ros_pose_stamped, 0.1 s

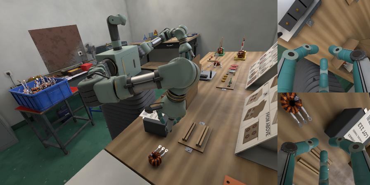R 495 -349 109, -27 13 -95, -26 95 20, 24, tips 0 -20 146, 18 10 146, -17 10 146. L 435 289 153, 29 -21 -93, 85 -39 35, 25, tips 0 20 147, 18 -10 146, -18 -10 147. Base. Camera 650 -725 472, -52 73 -46, 85 50 -16
right_pose: {position: {x: 0.4954, y: -0.3492, z: 0.1088}, orientation: {x: 0.142, y: -0.978, z: -0.085, w: 0.126}}
right_gripper: {position: 0.0244}
right_thumb: {thumb_x: 0.0000, thumb_y: -0.0202, thumb_z: 0.1463}
right_index: {index_x: 0.0179, index_y: 0.0097, index_z: 0.1464}
right_middle: {middle_x: -0.0174, middle_y: 0.0101, middle_z: 0.1465}
left_pose: {position: {x: 0.4347, y: 0.2885, z: 0.1527}, orientation: {x: 0.829, y: 0.528, z: 0.070, w: 0.169}}
left_gripper: {position: 0.0252}
left_thumb: {thumb_x: 0.0000, thumb_y: 0.0200, thumb_z: 0.1465}
left_index: {index_x: 0.0183, index_y: -0.0102, index_z: 0.1463}
left_middle: {middle_x: -0.0183, middle_y: -0.0102, middle_z: 0.1465}
base: {forward: 0.0000, left: 0.0000, turn_left: 0.000}

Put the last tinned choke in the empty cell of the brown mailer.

right_pose: {position: {x: 0.5168, y: -0.4185, z: 0.1026}, orientation: {x: 0.138, y: -0.977, z: -0.069, w: 0.147}}
right_gripper: {position: 0.0247}
right_index: {index_x: 0.0178, index_y: 0.0096, index_z: 0.1465}
right_middle: {middle_x: -0.0181, middle_y: 0.0103, middle_z: 0.1466}
left_gripper: {position: 0.0255}
left_thumb: {thumb_x: 0.0000, thumb_y: 0.0202, thumb_z: 0.1465}
left_index: {index_x: 0.0181, index_y: -0.0102, index_z: 0.1464}
left_middle: {middle_x: -0.0182, middle_y: -0.0100, middle_z: 0.1466}
base: {forward: 0.0000, left: -0.0001, turn_left: 0.000}
